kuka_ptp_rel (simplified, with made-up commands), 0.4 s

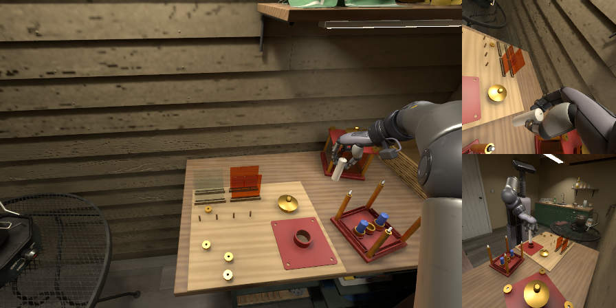R joints 138 13 -30 67 -129 64 92, 577 -325 216, 0 0 -100, 79 61 0, 13, tips 13 25 104, 20 51 105, 6 51 105, -8 36 47. Torso joints 738. Base. Camera 138 -4 594, 79 -2 -61, -2 -100 0

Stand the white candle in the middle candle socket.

PTP_REL {A1 1.29, A2 8.74, A3 -3.39, A4 -0.05, A5 -3.74, A6 5.60, A7 -11.93}
GRIP(0.1)
